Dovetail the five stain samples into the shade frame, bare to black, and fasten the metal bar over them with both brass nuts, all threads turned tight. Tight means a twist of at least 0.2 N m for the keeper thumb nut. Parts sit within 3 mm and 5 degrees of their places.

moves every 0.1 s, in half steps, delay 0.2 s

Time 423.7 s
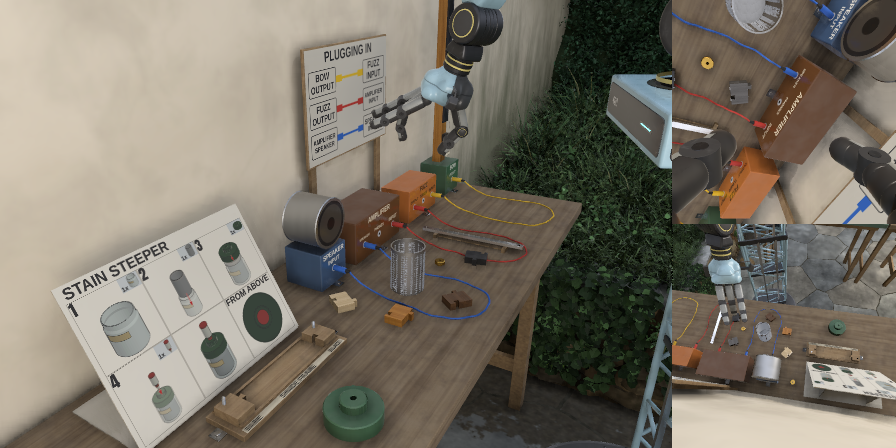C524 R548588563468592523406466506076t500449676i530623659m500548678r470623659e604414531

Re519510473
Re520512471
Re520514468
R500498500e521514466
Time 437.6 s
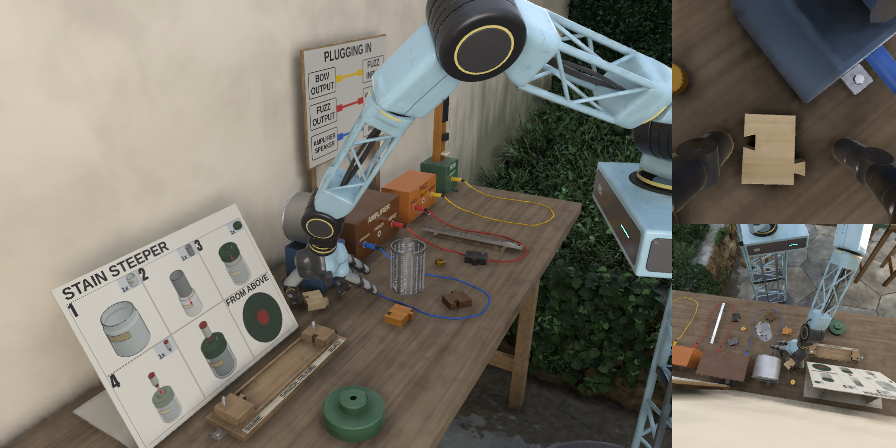C524 R484668527491590543596497527080t500447676i530625657m500550678r470624657e544517447

Rt500505500m500495500
Rt500505500m500495500
Rt500505500m500495500
R502498499500498500500t500505500m500495500
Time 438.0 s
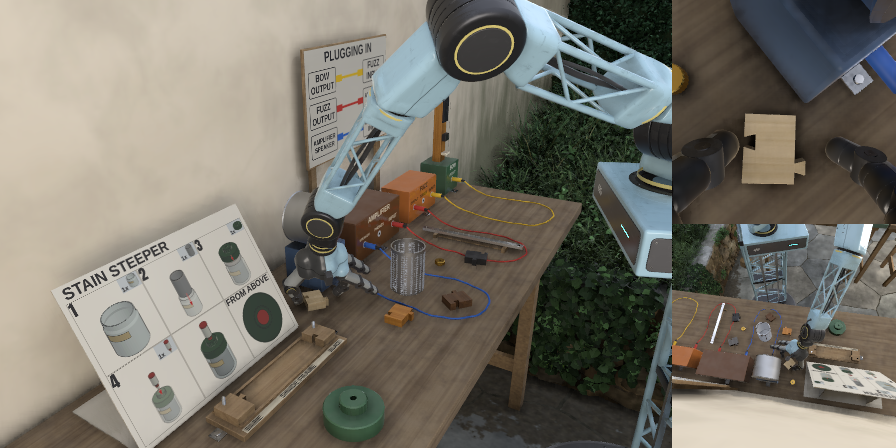C524 R484668527491590543596497527069t500452676i530625657m500544678r470624657e544517447

R505488493500490497500t500505500m500495500
R510478487499480496500t500505500m500495500
R521478475497462500500t500505500m500495500
R529488466495448504500t500505500m500495500
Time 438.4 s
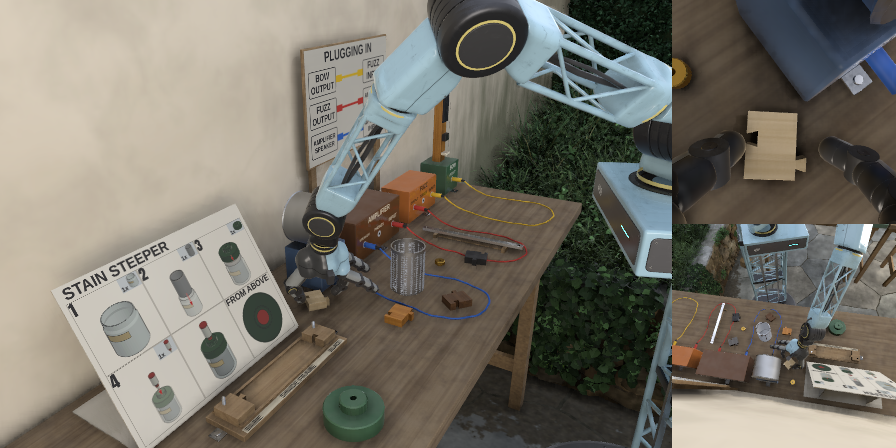C524 R484666526490590542595495532058t500457676i530625657m500538678r470624657e545515447

R528494461497448505500t500506500m500495500
R523500465501456504500t500506500m500495500
R517510473501470502500t500506500m500495500
R512516480502482499500t500506500m500495500
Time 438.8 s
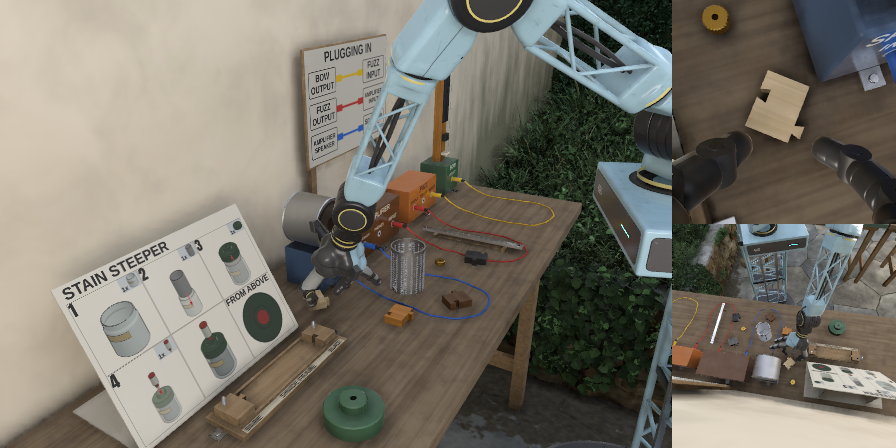C524 R489664519475590534578498563046t500463676i530625657m500532678r470624657e549502456

R505514491502490499500t500506500m500495500
R502512496t500506500m500495500
R500508500t500506500m500495500
R501506502t500506500m500495500
